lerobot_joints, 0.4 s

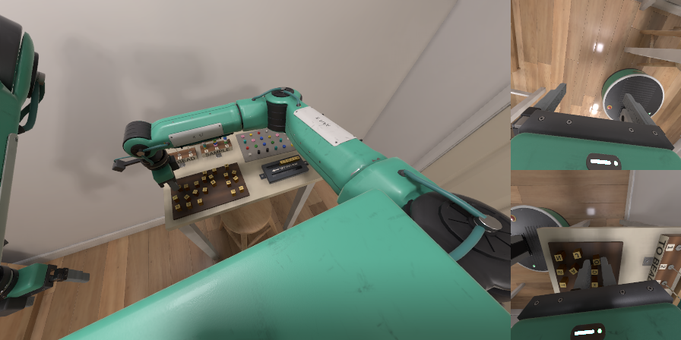R joints 82 6 -91 90 -98 89 -11, 524 96 57, 0 -1 -100, 100 10 0, 20. L joints 116 -14 133 135 96 47 67, 344 421 32, 0 0 -100, 0 -100 0, 110. Torso joints 557. Base. Head -24 53. Camera 123 -30 559, 54 -25 -80, -41 -91 0
{"right_j1.pos": 82.2, "right_j2.pos": 5.6, "right_j3.pos": -91.1, "right_j4.pos": 90.3, "right_j5.pos": -98.1, "right_j6.pos": 88.5, "right_j7.pos": -10.9, "right_grip.pos": 18, "left_j1.pos": 116.1, "left_j2.pos": -14.2, "left_j3.pos": 133.5, "left_j4.pos": 135.0, "left_j5.pos": 96.4, "left_j6.pos": 46.9, "left_j7.pos": 66.7, "left_grip.pos": 100, "t1.pos": 556.9, "forward.pos": 0.0, "left.pos": 0.0, "turn_left.pos": 0.0, "pan.pos": -24.4, "tilt.pos": 53.1}

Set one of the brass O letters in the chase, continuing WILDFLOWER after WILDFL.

{"right_j1.pos": 82.2, "right_j2.pos": 5.9, "right_j3.pos": -91.1, "right_j4.pos": 90.4, "right_j5.pos": -98.1, "right_j6.pos": 88.5, "right_j7.pos": -11.0, "right_grip.pos": 18, "left_j1.pos": 116.1, "left_j2.pos": -14.2, "left_j3.pos": 133.5, "left_j4.pos": 135.0, "left_j5.pos": 96.3, "left_j6.pos": 46.9, "left_j7.pos": 66.7, "left_grip.pos": 100, "t1.pos": 556.9, "forward.pos": 0.1, "left.pos": 0.0, "turn_left.pos": 0.0, "pan.pos": -24.3, "tilt.pos": 53.1}
